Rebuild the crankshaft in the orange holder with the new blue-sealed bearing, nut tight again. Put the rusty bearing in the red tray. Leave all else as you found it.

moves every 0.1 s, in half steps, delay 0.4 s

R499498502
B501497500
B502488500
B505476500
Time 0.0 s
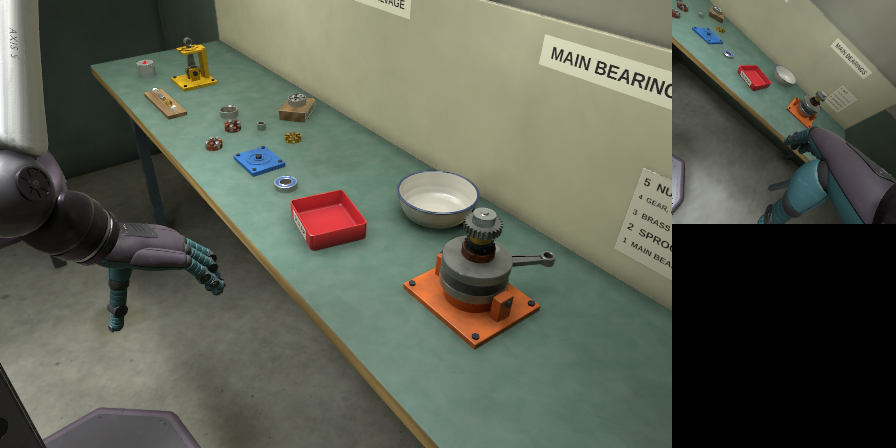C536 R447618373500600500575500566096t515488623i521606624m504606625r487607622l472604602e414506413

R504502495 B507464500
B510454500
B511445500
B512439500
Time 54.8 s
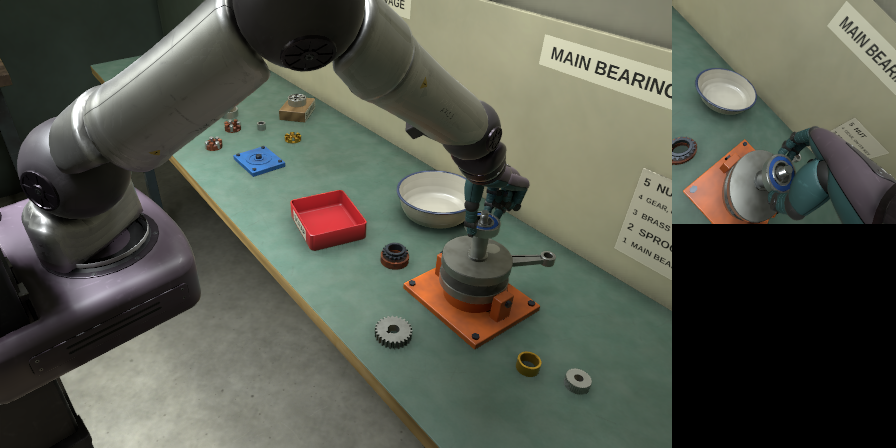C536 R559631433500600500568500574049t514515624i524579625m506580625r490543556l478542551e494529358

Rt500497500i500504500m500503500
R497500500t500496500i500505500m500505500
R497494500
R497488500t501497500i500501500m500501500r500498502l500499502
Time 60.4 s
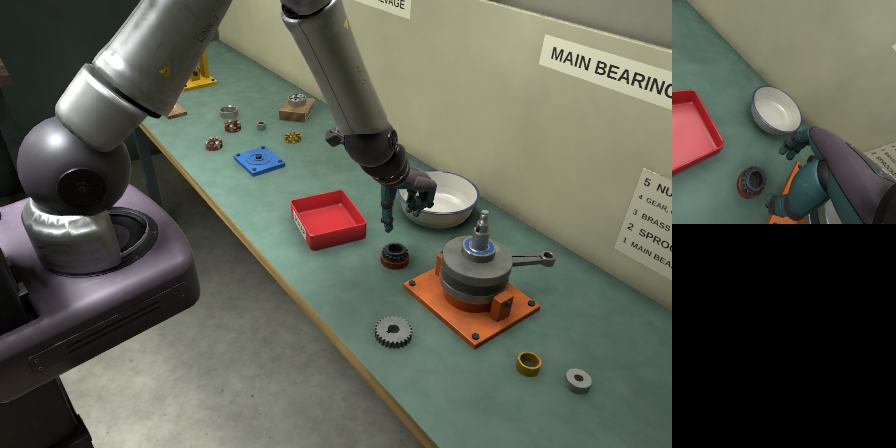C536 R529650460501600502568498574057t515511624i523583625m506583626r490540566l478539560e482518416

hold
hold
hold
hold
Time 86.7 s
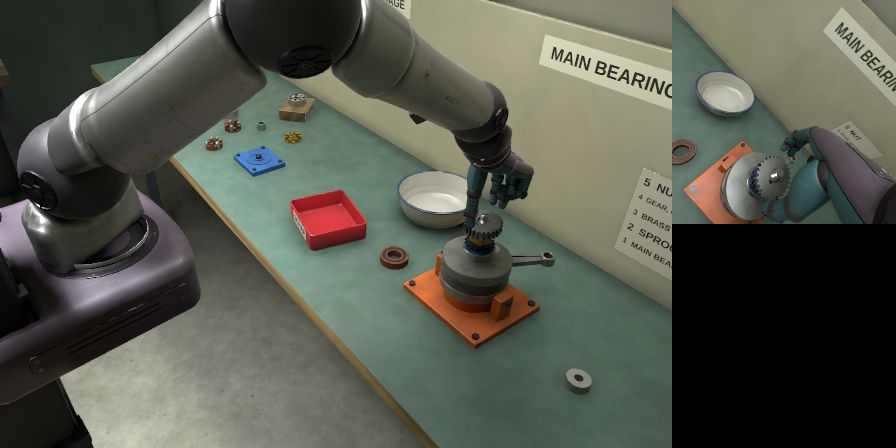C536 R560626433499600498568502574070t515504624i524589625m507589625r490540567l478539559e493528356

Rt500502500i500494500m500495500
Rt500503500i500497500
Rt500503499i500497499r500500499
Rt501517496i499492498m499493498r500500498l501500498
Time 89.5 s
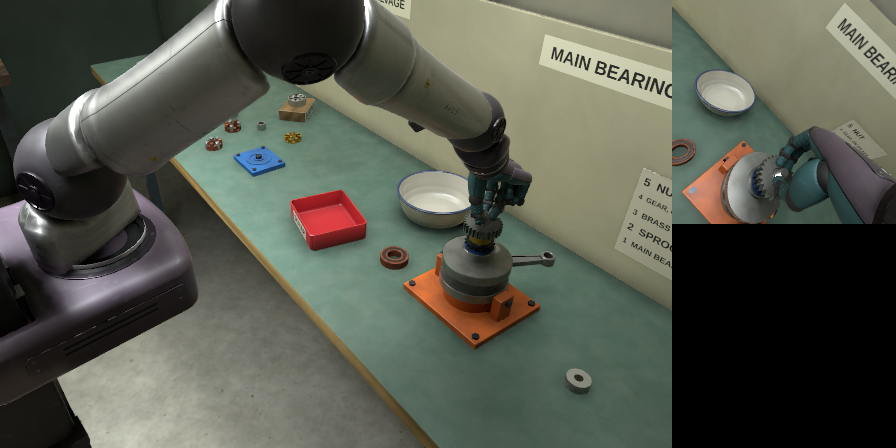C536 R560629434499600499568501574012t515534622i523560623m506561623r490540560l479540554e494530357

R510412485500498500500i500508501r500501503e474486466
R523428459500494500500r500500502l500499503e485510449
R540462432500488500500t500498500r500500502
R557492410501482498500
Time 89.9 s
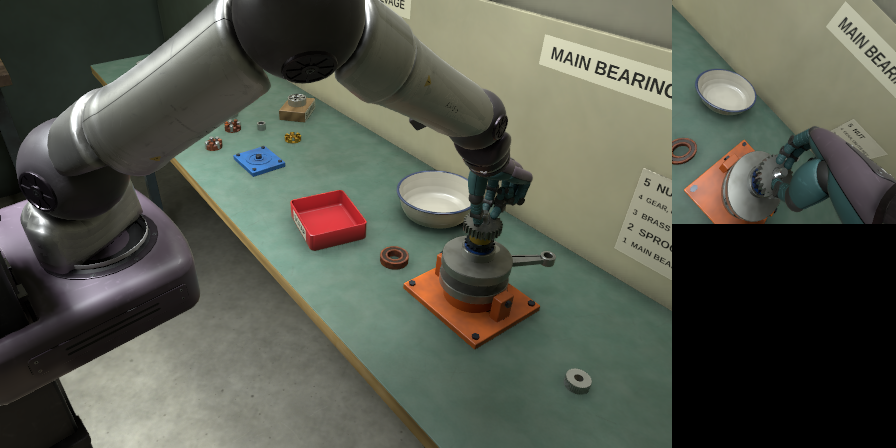C536 R560629434498600498568502574019t516530623i523564624m506565624r491540561l479540554e494529356

R565520398503478500500
R566542396503476500500
R562562401503476500500
R557578410501478498500
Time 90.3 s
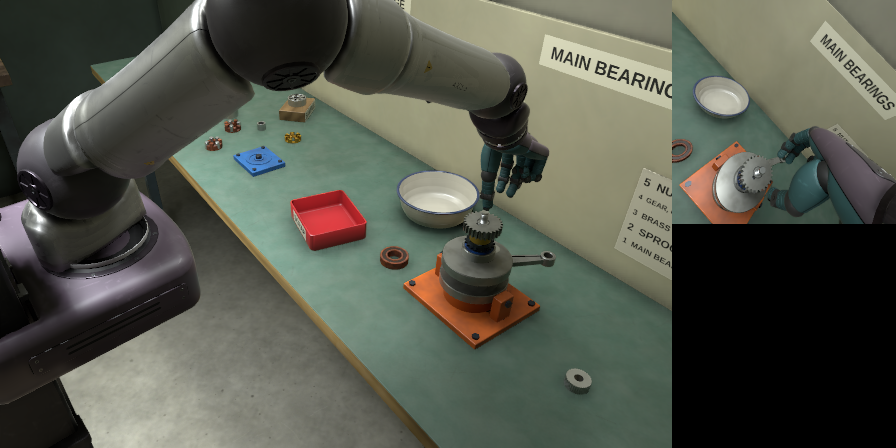C536 R563616429498600498565503576043t515518625i524576626m506576626r490541565l478539559e491530349

R551590418501478498500e524618473
R550596422500478497500
R548602425500478497500
R544606430501478498500
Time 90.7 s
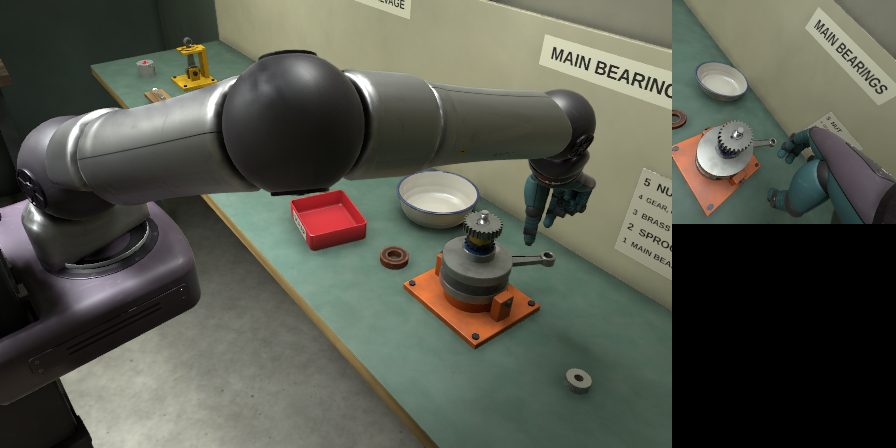C536 R575622412499600499555502584043t515518625i524576626m506576626r490541566l478539560e494546338

R538610438501482498500
R533614447
R525608456
R517590470498498499500
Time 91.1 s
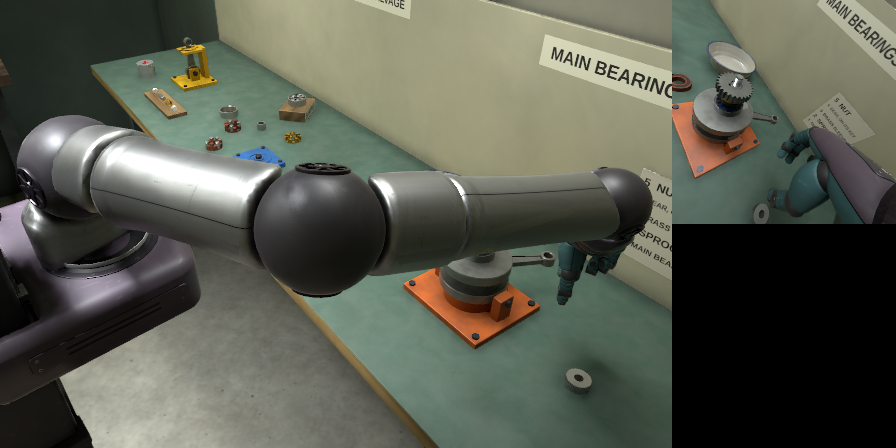C536 R584637398500600500544501590043t515518625i524576626m506576626r490541566l478539560e498566334

R509562482
R503532493
R501512496
hold
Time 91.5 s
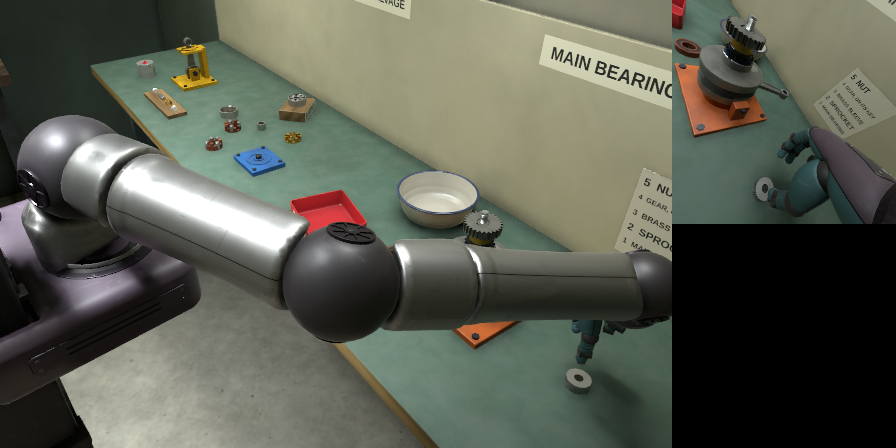C536 R591657388500600500536500593043t515518625i524576626m506576626r490541566l478539560e502582339

hold
hold
hold
hold
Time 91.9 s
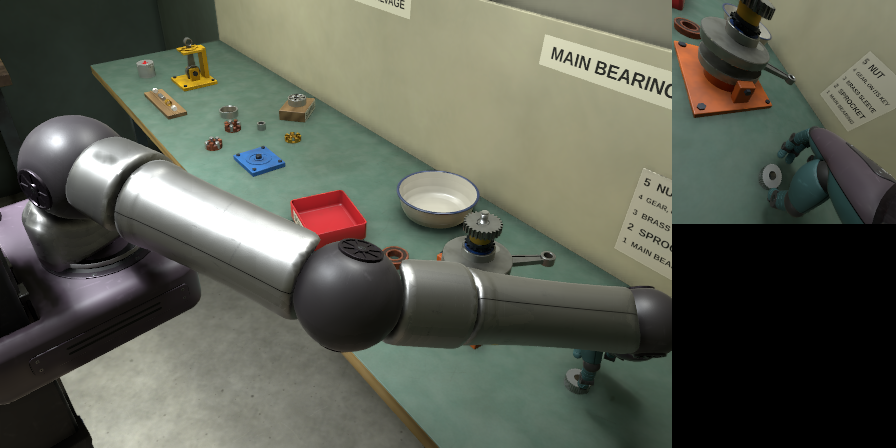C536 R592665386500600500536500593043t515518625i524576626m506576626r490541566l478539560e503587342

R494510501e498518499
R492522501e494520498
R492532501
R494528501t500506500i500494500m500494500
R497522500
R497512500t500506500i500494500m500494500
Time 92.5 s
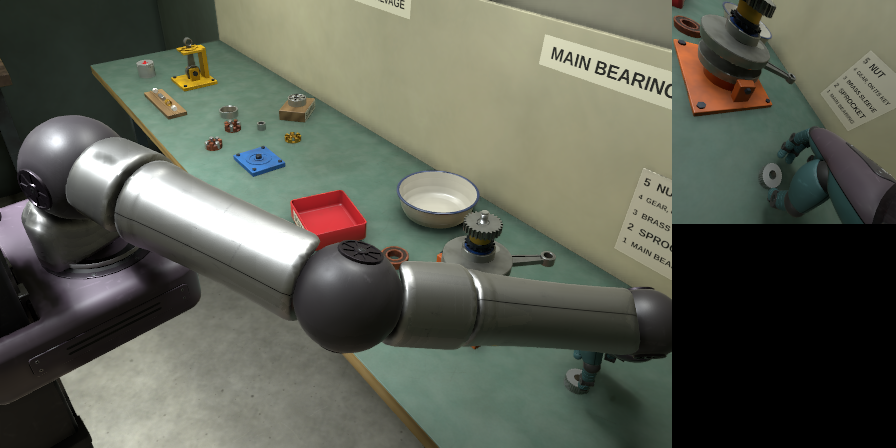C536 R592665386500600500536500593043t515518625i524576626m506576626r490541566l478539560e503588342

R497504500t500505500i500494500m500494500
R497500500t501505499i500497499m500497499
Rt501513497i499494498m500494497r500500498l501501498
Rt502521494i499491497m500491496r500500497
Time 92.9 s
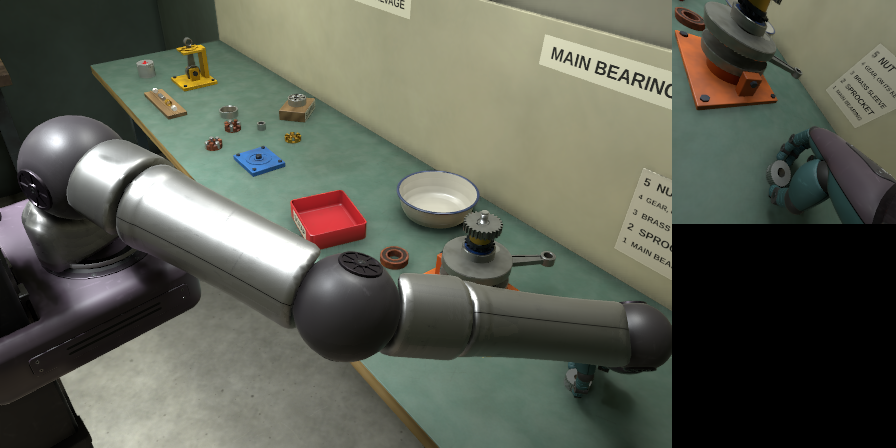C536 R592671386500600500536500593033t515522625i524571626m506571626r490541566l478539560e503591342

Rt502522493i499490497l501500497
Rt502522494i499489498m500489497r500500497l501500497
R497486500i498488497r500500497
R497466500r500500497l500500498
R496434502m500489496r500500497l500500498
R495402503
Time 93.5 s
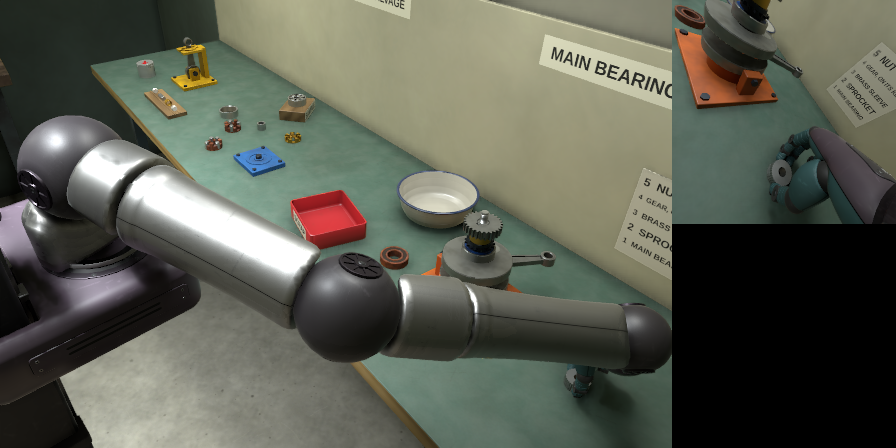C536 R592671386500600500536500593029t515525624i524569625m506569625r490541564l479540558e503592342

R488382511500498500500i498489497r500501497l500501498
R480374525500494500500e488426477
R468380543502488501500e490432484
R458390558502484501500r500501498l500501498e490436490
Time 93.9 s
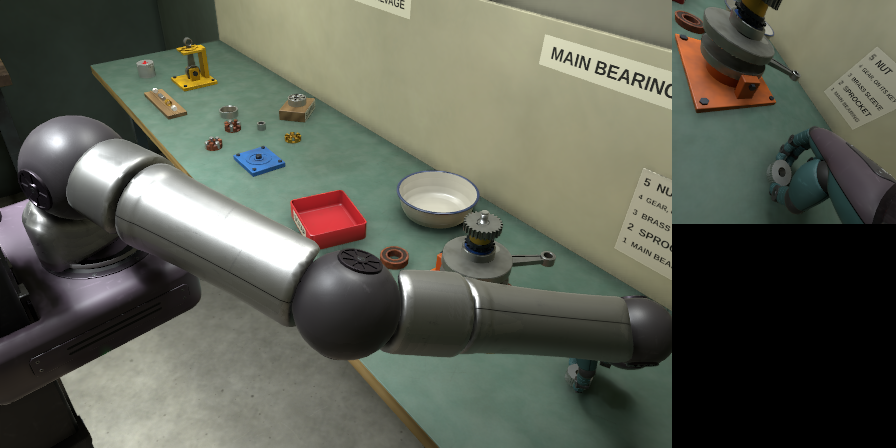C536 R592668386500600500536500593029t515524624i524569625m506569626r490541561l479539555e502589341

R451398571500480500500e495442496
R446406577500478500500e496442502
R445410581500476500500e497446507
R439418585500476500500e498448512
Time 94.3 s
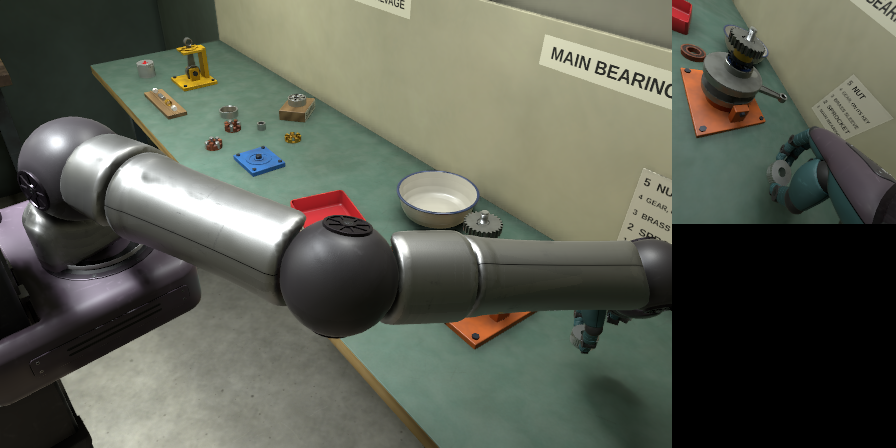C536 R589647389500600500533500594029t515524624i524569625m506569625r490541557l479540553e501577337

R436428592500476500500
R432442597500476500500
R428458601502476501500
R427476603502476501500e511482527
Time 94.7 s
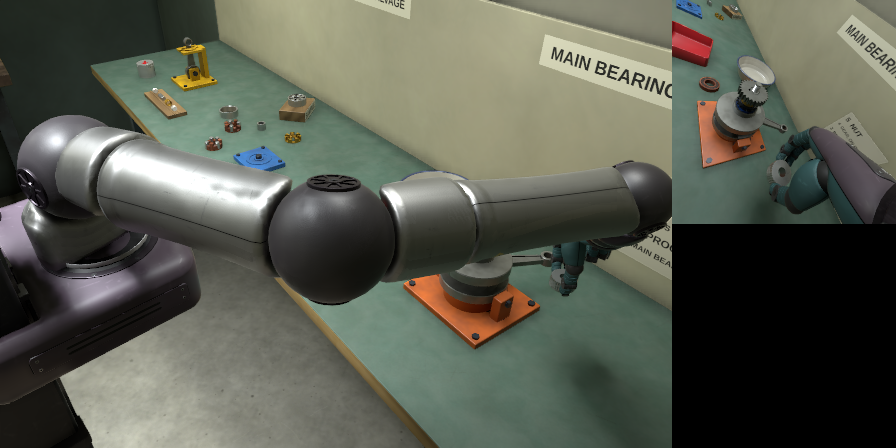C536 R581631402500600500521500598029t515524624i524569625m506569625r490542556l478541551e499566337

R433490595502480501500e513494526
R443498580500484500500
R462500554500488500500
R477500528
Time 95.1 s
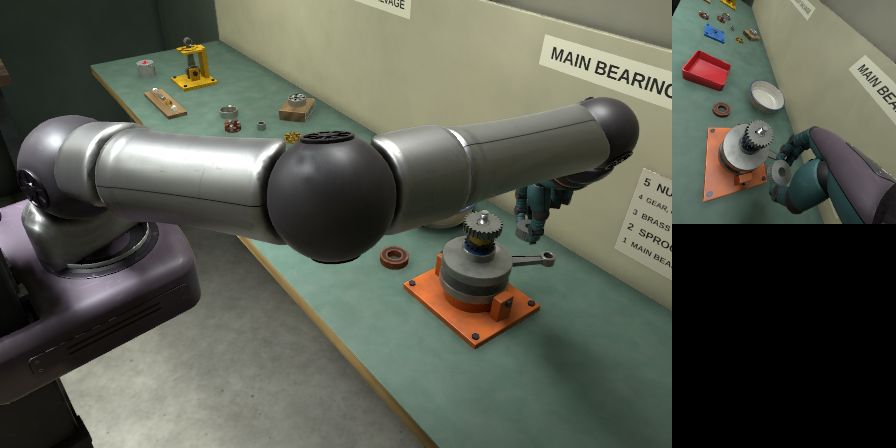C536 R570621418500600500507500600029t515524624i524569625m506569625r490542556l478541551e500559340

hold
hold
hold
R497504500
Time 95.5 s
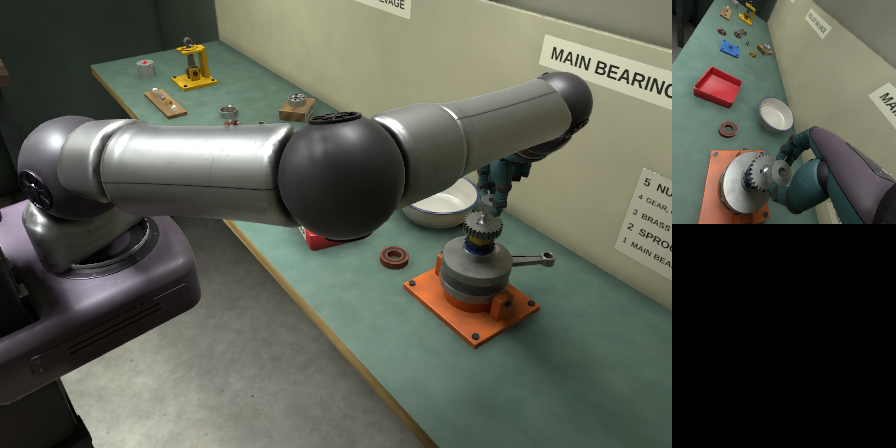C536 R561620432500600500497500600029t515524624i524569625m506569625r490542556l478541551e502557344

R497512500
R497522500
R497526500
R497528500
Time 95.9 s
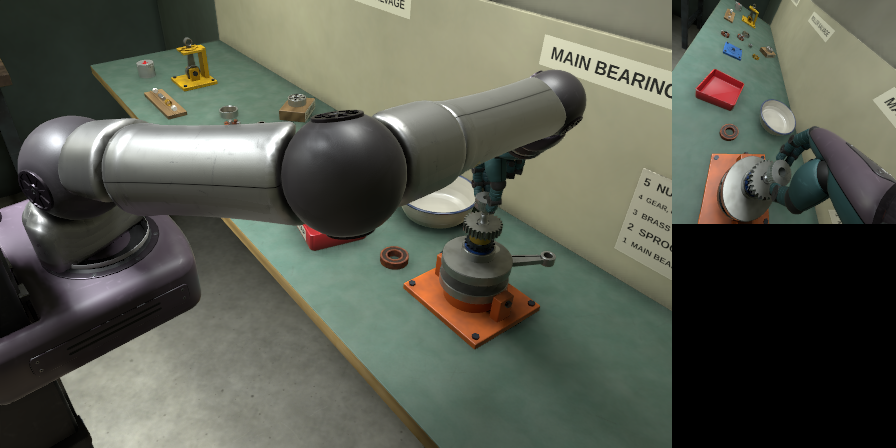C536 R560620433500600500495500600029t515524624i524569625m506569625r490542556l478541551e502558344

R497526500500504500500
R497518500500522500500
R496508499500544500500
R496504499500572500500
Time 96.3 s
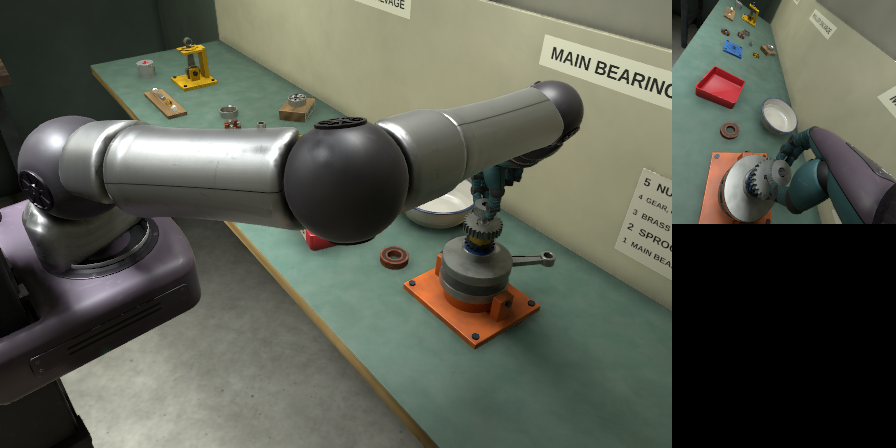C536 R560624433500600500496500600029t515524624i524569625m506569625r490542556l478541551e502559344

R496504499500592500500e461386510
R496504499500592500500
R496504499500576500500
R496504499500548500500
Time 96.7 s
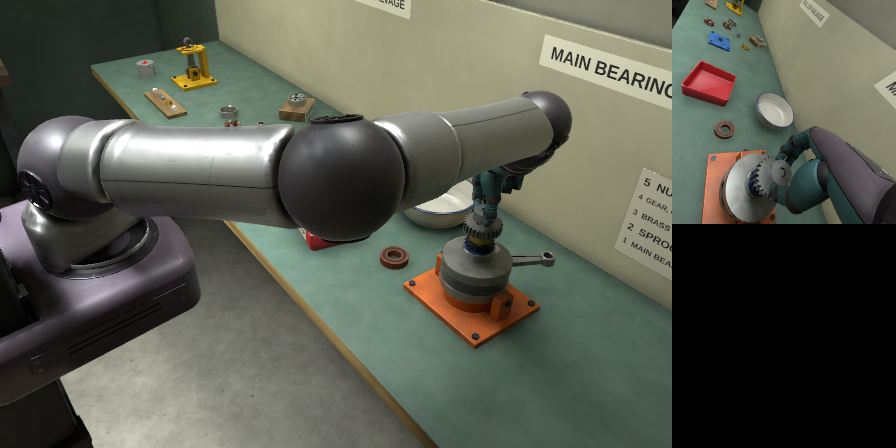C536 R560627433500600500510500599029t515524624i524568625m506568625r490542556l478541551e501558343

hold
hold
hold
hold
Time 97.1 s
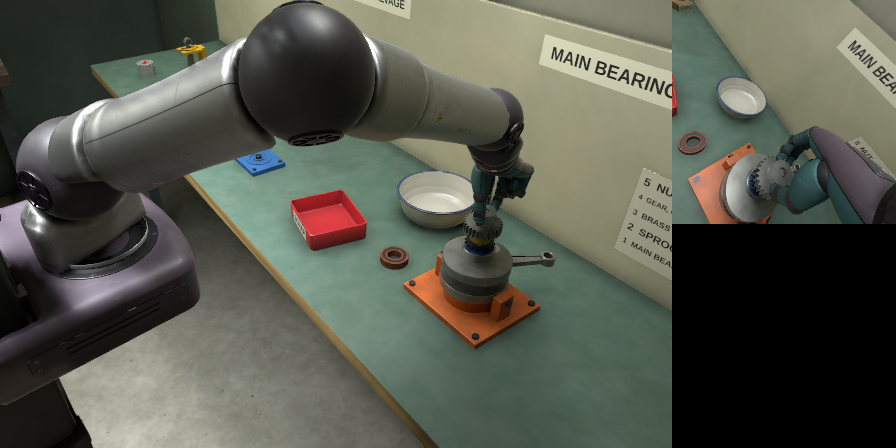C536 R560627433500600500552500585029t515524624i524568625m506568625r490542556l478541551e495538347

R498500512t501517496i499492499m500492498r500501500
R498496524t500506499i500497499m500497499
R499496533t500499500i500501500m500501500r500499500
R498496537t501502500r500499500
R502496535501500498500t502503499i500505500m500505500
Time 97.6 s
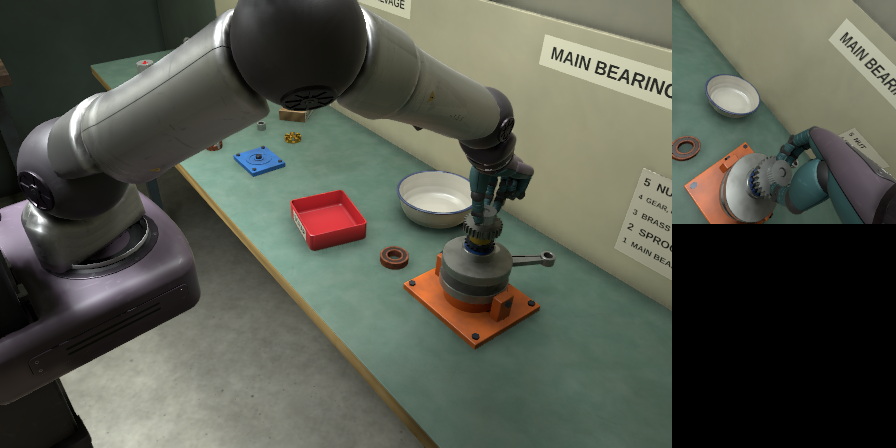C536 R560627433500600500561500579029t515524624i524568625m506568625r490542556l478541551e494533351

R505498532t500504499i500506500m500506500
R507498526t499505499i500506500m500505500r500498502l501498502
R508498522t497507499r500499506l500498505
R510498516t496508499r500499505l500499504
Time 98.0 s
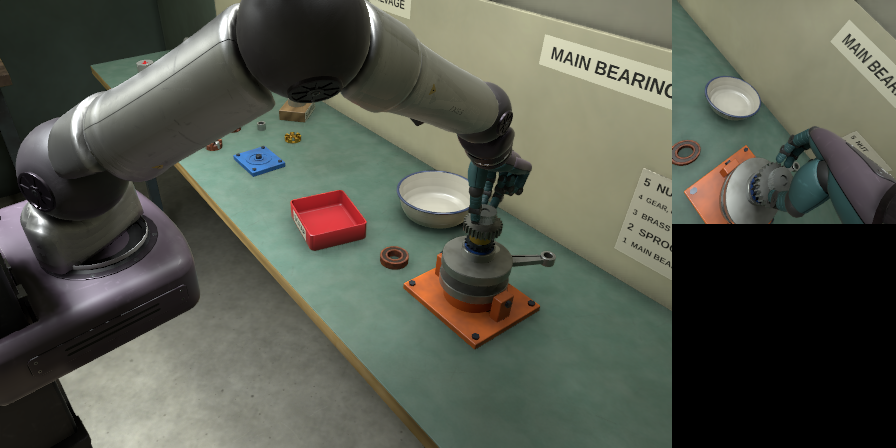C536 R560626437499600500561501579038t514515625i524568625m506568625r490542556l478541551e495532355

R513498513t495508499m500501500l500500503
R515498510t494506499r499501504l500501503
R518498507r499500504
R517498504t494501499r500500503l500500502
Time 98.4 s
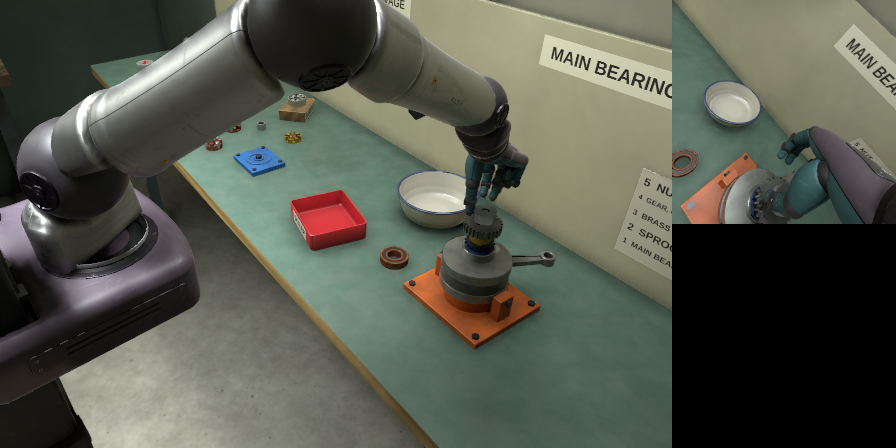C536 R560626442500600500561500579045t518514625i524574625m506574625r491540558l479539553e496532359

R517498501t494499500r500500502
R518498497t495497500r500500501l501500501
R518498494t496496501l501500501
R516498490t497495501
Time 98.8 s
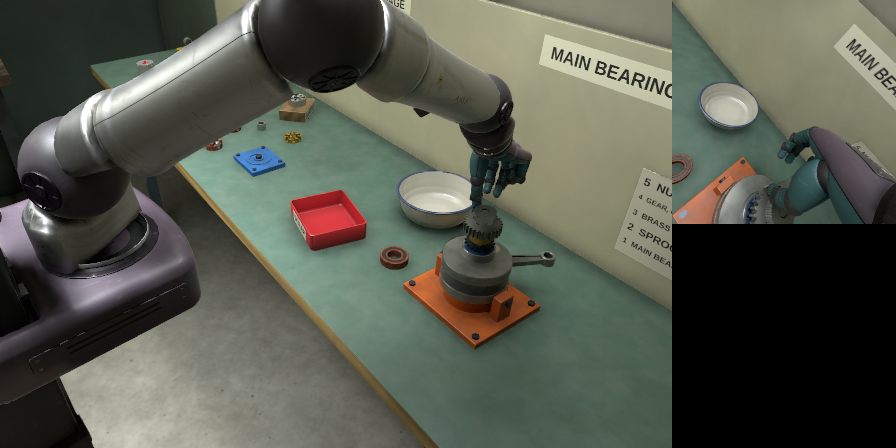C536 R562626444500600500561500579037t517523624i524575625m506575625r490541564l478540557e498533360

R513500487t498494501l500499501
R511500486t499493500e506518487
R509500482t499492500
R505500481t500491501
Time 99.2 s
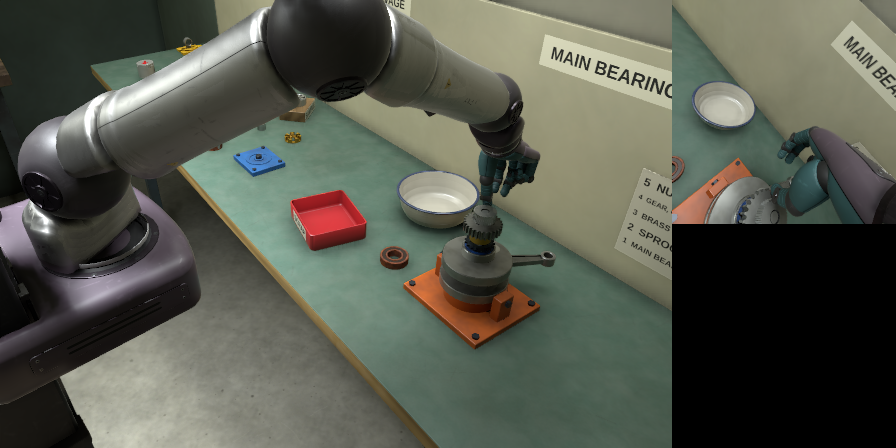C536 R566626445500600500561500579036t513524623i524575625m506575625r490540566l479540559e499535361

R502500478t500491501
R496500479t501491501
R492502478t502491501
R488502480t504490501
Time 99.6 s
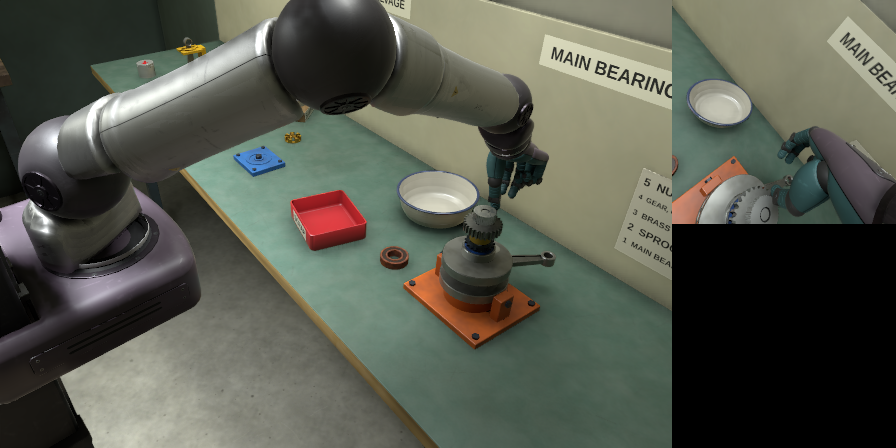C536 R569626443500600500561500579037t513522624i524575625m506575625r490540566l478539560e500538359

R484502482t505491501
R482500488t506493501
R479500491t507496500
R477498494t508498500
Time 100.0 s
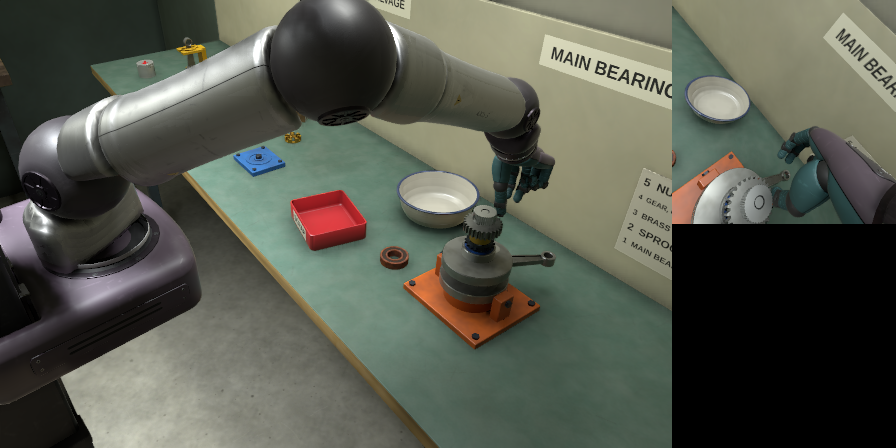C536 R570626439500600500561500579039t510521624i524575625m506575625r490540566l478539560e500539356

R475500495t509501500
R474498500t509504500
R475498505t508507500
R477498510t507509500
